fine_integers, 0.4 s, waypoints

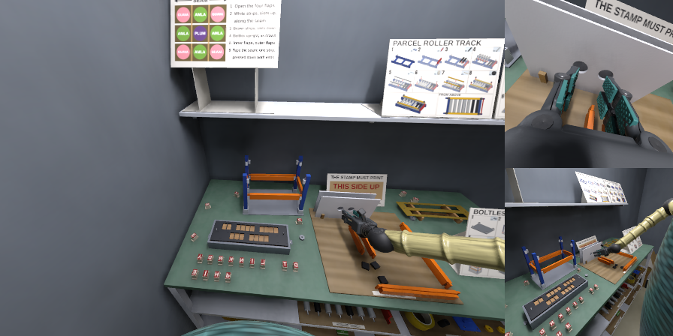R 743 -436 106, 88 3 -48, 4 -100 1, 44. Base. Camera 136 6 806, 81 8 -58, 10 -100 0
74281,-43557,10560,-26965,-572,-15930,4391,0,0,0

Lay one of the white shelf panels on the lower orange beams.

78673,-43734,8259,-26821,-325,-16109,4391,-10,-1,-13
